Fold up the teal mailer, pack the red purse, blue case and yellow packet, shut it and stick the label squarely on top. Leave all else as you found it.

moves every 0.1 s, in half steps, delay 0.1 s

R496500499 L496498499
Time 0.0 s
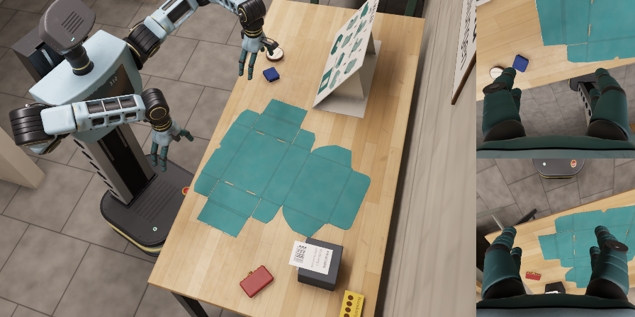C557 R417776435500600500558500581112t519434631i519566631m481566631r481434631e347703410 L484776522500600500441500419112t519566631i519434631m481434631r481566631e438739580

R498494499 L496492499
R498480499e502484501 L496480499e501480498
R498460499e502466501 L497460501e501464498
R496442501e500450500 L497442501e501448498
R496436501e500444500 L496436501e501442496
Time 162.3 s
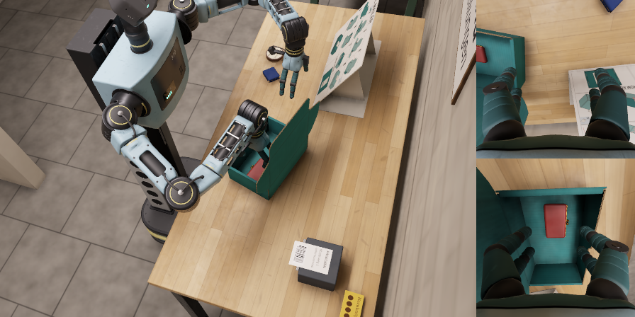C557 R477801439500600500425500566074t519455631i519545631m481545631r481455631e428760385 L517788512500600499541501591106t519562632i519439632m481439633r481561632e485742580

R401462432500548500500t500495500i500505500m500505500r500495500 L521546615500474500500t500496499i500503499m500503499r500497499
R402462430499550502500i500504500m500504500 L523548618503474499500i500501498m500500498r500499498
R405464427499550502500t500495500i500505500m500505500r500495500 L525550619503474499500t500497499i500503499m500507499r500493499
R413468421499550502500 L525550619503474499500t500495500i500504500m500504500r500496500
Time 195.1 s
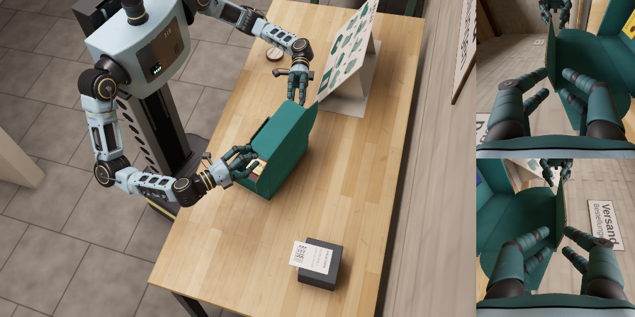C557 R474772420586502551500400503032t519478631i519526630m481524631r481478631e362790428 L516773479480501402502600501031t518522631i519475631m481476631r481522631e478785591

R485498471468478489500i500501500m500502500r500496500 L523498525501522466500i500498500m500498500
R497500478460476486500i500498501m500502500 L521500512499526460500
R503498480459474484500t500499500 L520498505499526455500i500501500r500501500
R505496480457472483500 L518498502499528455500
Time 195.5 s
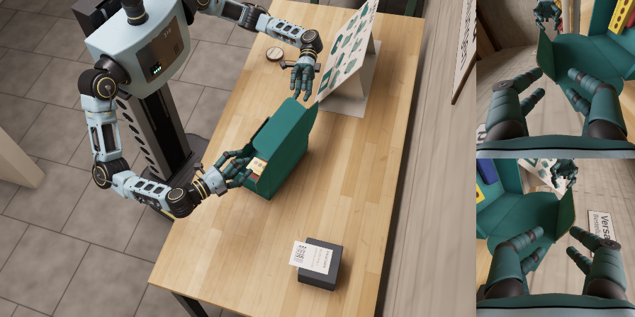C557 R473773416580506559494402519037t519474631i519527631m481526631r481475631e367787424 L519773482470506405519598500037t518526631i519474631m481475631r481526631e482783587

R505498480459472484500m500499500r500501500 L519498500499526453500m500501500r500499500
R507498481458474486500t500504499i500495498m500493498r500506499 L521498501499526455500t500497500i500506499m500506499r500493499
R507498481458474486500t500499500i500499500m500499500r500500501 L522498499499526455500t500501500i500501500m500500501r500499500
R507498481457474485500t500503500i500494499m500495499r500504499 L521498501499526455500t500496500i500506499m500506499r500494499
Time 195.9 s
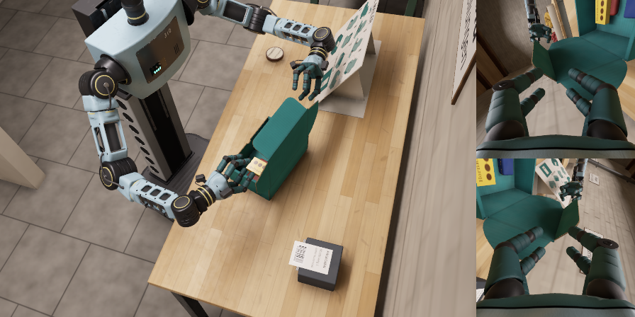C557 R474773413570516569479412542032t519476630i519524630m481522630r481477630e375781420 L523773482457515411546589493032t518525631i519477631m481477631r481523631e488778579

R505498480457474485500t500499500i500500501m500500501r500499500 L519498500501526456500t500499500i500499500m500498500r500502500
R507498481457474485500t500500501m500502501r500499501 L519498500501526454500t500499500
R507498481457474485500t500500501r500498501 L519496500501526454500i500498501
R506496483458474486500m500502500 L519496500499526455500
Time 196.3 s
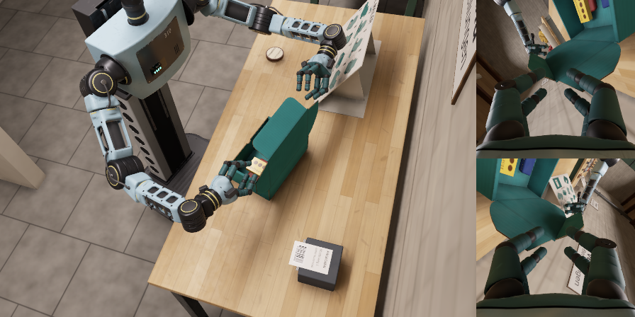C557 R475773410563526574466424555032t519475631i519523631m481523631r481477631e383774417 L526773482450525417563577486031t518524631i519477630m481476631r481523631e493772572

R506496483458474486500t500501500 L519496500499526455500i500501500m500501500r500499500
R506498483458474486500 L519498500499526455500t500496500i500506499m500506499r500493499
R506498483457474485500m500499500r500501500 L519498500501526454500t500501500i500501500m500499500r500500501
R506498483457474485500 L519498500501526454500t500497499i500505499m500505499r500495499
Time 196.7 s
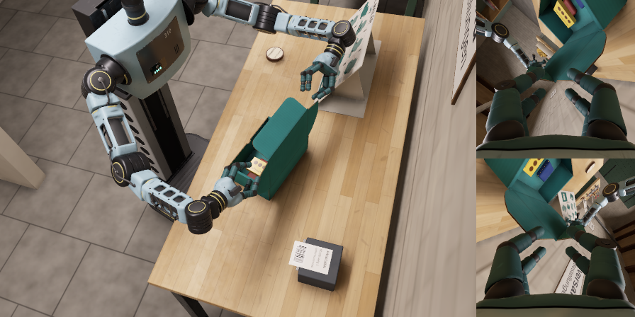C557 R476773406553540575450444566031t519476631i519524631m481524631r481476631e390766415 L530773482446539425578556473027t518522631i519479631m481478630r481521631e496765565

R506496483457474485500t500501500i500499500 L517498500501526456500t500501501i500498501m500499501r500502501
R504496482457472485500 L519498500499526455500r500502500
R506496483457472485500i500498500m500499500r500502500 L517498500499526455500t500501500i500499500r500501500
R505498485457474485500i500499500r500501500 L517498500499526453500i500499500r500501500
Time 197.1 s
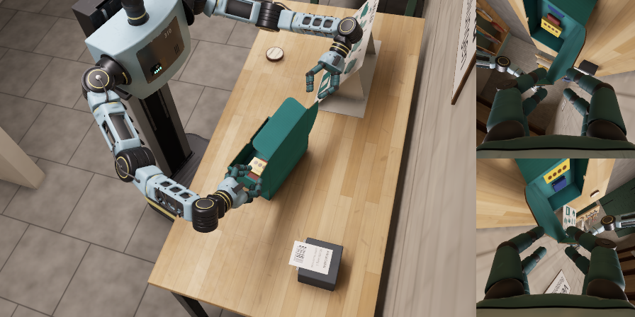C557 R477773404547552572437463568030t519477631i519523631m481523631r481477631e396758415 L533774482447551432584538462029t518523631i519478631m481478631r481522631e498758560

R505500485458474486500t500501500i500498500m500499500r500502500 L515498499499526453500t500499500
R504500489459474484500i500500499r500500499 L513498500501526454500
R506504494459474484500t500504500i500497500m500496500r500503500 L508502496501526456500t500496500i500503500m500504500r500497500
R513516506464480488500t500506499i500492498m500492498r500509498 L498516487500520464500t500495499i500509498m500509498r500492498
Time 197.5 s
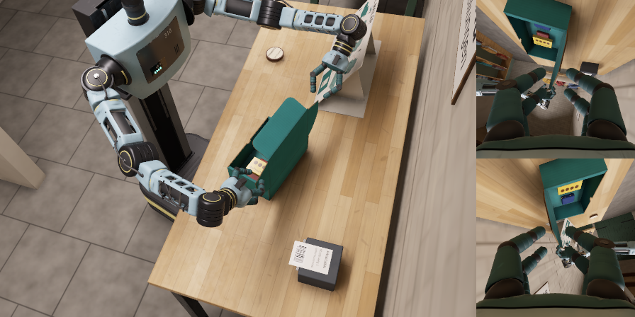C557 R478774401541565564423487563027t519479631i519521631m481522631r481478631e398753415 L536774481453565440584514448027t518522631i519478631m481478631r481522631e499753556

R521534520472488490500t500505500i500496500m500496500r500504500 L488534475499512472500t500495500i500504500m500505500r500496500
R529552538t500505500i500496500m500496500r500504500 L474552459500504483500t500496500i500504500m500505500r500496500e492526497
R532562549492502497500t500501500i500500501m500499501r500500501 L463562453501498492500t500496501i500502501r500497501
R524548542t500506498i500490497m500490497r500510497 L468548464t500495498i500509497m500509497r500492497
